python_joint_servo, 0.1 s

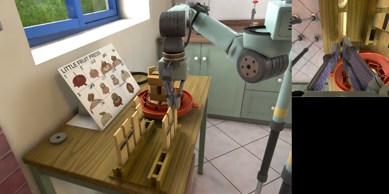R joints 45 109 -67 138 -61 91 7, 475 144 927, 0 0 -100, 100 0 0, 7. Torso joints 607. Base. Camera 329 721 1259, 35 -82 -46, -93 -36 -7
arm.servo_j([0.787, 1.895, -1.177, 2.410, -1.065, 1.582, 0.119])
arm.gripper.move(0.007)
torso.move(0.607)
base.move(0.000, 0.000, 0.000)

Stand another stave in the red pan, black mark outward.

arm.servo_j([0.789, 1.915, -1.121, 2.374, -1.012, 1.617, 0.105])
arm.gripper.move(0.000)
